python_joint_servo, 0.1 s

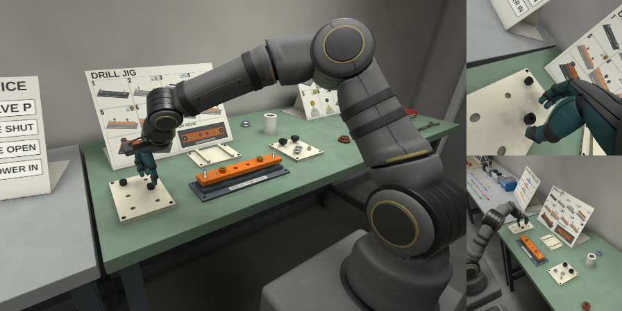R joints 5 35 53 94 -67 46 68, 514 276 50, -1 0 -100, 99 14 -1, 43, tips 12 11 105, 20 67 105, 5 67 105. Torso joints 431. Base. Camera -49 383 369, 76 -48 -44, -53 -85 0
arm.servo_j([0.090, 0.613, 0.927, 1.634, -1.172, 0.804, 1.194])
arm.gripper.move(0.043)
arm.move_thumb(0.012, 0.011, 0.105)
arm.move_index(0.020, 0.067, 0.105)
arm.move_middle(0.005, 0.067, 0.105)
torso.move(0.431)
base.move(0.000, 0.000, 0.000)

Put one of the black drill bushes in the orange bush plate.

arm.servo_j([0.106, 0.626, 0.948, 1.641, -1.199, 0.808, 1.209])
arm.move_thumb(0.013, 0.011, 0.105)
arm.move_middle(0.005, 0.066, 0.105)
